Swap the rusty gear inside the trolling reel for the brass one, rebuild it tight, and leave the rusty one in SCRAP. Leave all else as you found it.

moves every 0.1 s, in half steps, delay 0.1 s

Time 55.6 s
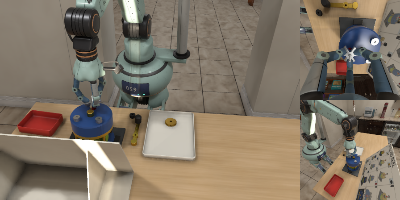C535 R455625430500600500454500411022t500481646i516509646m483509646e471540513

R500498500500382500500
R500498500500384500500
R500498500502382500500
R500498500502382502500
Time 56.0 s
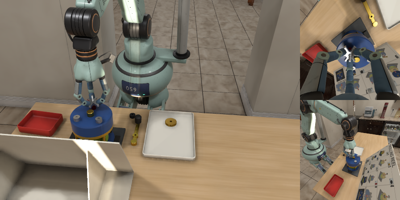C535 R455624430500600500540500409022t500481646i516509646m483509646e471540513

R500498500500382500500
R500498500500382500500
R500498500500382500500
R500498500500380500500
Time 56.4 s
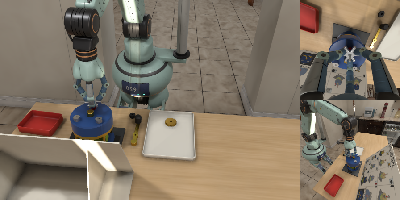C535 R455624430500600500597500474022t500481646i516509646m483509645e471540513

R500498500500382502500
R500498498500382502500
R500498498502382500500
R500498500502384500500
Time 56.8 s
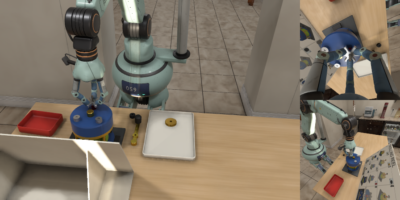C535 R455624430500600500586500550022t500481646i517509646m484510645e471540513

R500498500500410500500
R500498500500454500500
Rt500511495i486490492m515494493
Rt500509496i489491494m512495495
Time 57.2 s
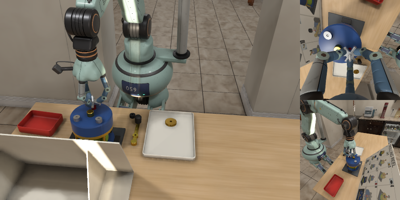C535 R455624430500600500539500592022t500481646i517509646m484510645e471541512

hold
hold
R500490500t500507497i491493496m509496496
R500482500498504500500t500502499i497498499m503499499
R500480500498524500500t500499500i501500500m499500500
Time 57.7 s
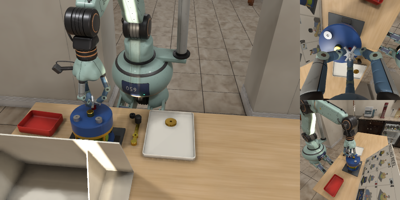C535 R455624430500600500540500592023t500481646i517510647m484510646e471541513

R500488500500548500500t500494501i504502500m495502500
R500498500500578500500t500493501i506504500m494503501
R500502500500604500500t500494501m495503501
R500500500498612500500
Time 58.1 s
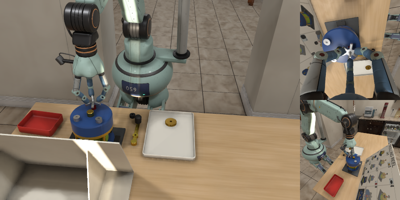C535 R455621430500600500576500565030t500477646i520511646m481512646e471540513

R500500500498616500500i502502501
R500500500500616500500m499500500
R500500500500616500500m499500500
R500500500498616500500
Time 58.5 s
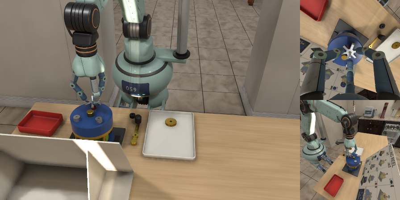C535 R455621430500600500599500484035t500475647i522513647m478513646e471540513

R500500500498616500500
R500500500500616498500
R500500500500616498500
R500500500498616500500
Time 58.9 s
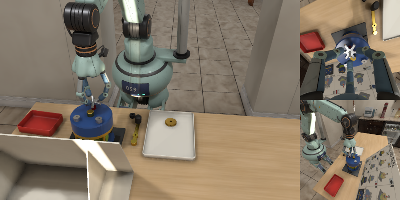C535 R455621430500600500559500419035t500474647i522513647m478513646e471540513

R500500500498614500500
R500500500500614500500
R500500500500616500500
R500500500498616500500
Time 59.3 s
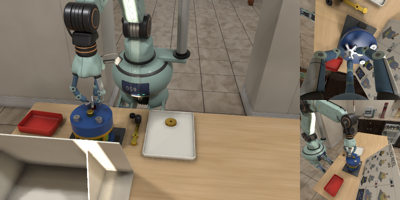C535 R455621430500600500465500406035t500474647i522513647m478513646e471540513

R500500500498614500500
R500500500500614500500
R500500500500616500500
R500500500498616500500
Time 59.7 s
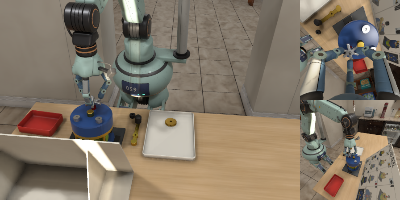C535 R455621430500600500406500466035t500474647i522513647m478513646e471540513

R500500500498616500500
R500500500498614500500
R500500500498612500500
R500502500500590500500
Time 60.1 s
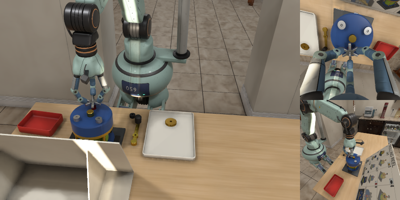C535 R455621430500600500414500551035t500474647i522513647m478513646e471540513

R500504500500562500500
R500512500500534500500
R500518500
R500514500
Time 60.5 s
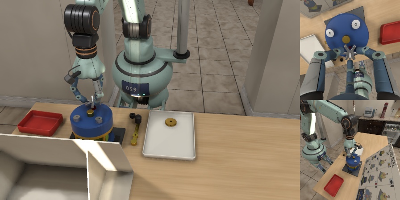C535 R455623430500600500440500580035t500474647i522513647m478513646e471540513

hold
hold
R500500500
R500500500500498500500t500505500i495497500m504498500
R500500500500484500500
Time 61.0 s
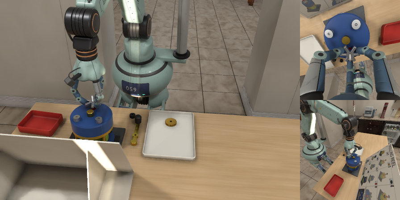C535 R455624430500600500440500580035t500475647i522513647m478513646e471541513

R500500500500464500500t500505500m504498500
R500500500500440500500t500506500i495497500m504497500
R500500500500420500500t500501500i494496500m505497500
R500500500500402500500t500502499i498498499m502499499
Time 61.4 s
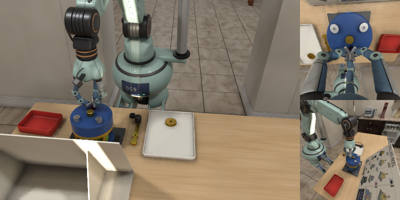C535 R455624430500600500416500555027t500479648i519512648m481511647e471540513

R500502500502392500500t500506497i494495496m506497497
R500502500502388500500t500510495i489493493m511494494
R500500500500386500500t500512495i486491492m513493493
R500498500500386500500i488492494
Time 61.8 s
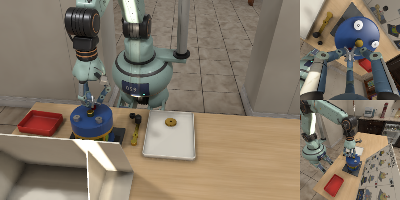C535 R455624430500600500401500488025t500480647i517511647m481510647e471540513

R500498500502386500500
R500498500502386500500t500510496
R500498500500388500500
R500498500500386500500
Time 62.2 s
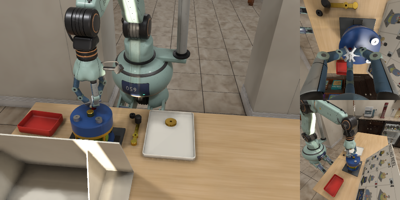C535 R455624430500600500454500411024t500481646i517511646m482510646e471540513

R500498500502386500500
R500498498502384500500
R500498498500386500500
R500498500500386500500
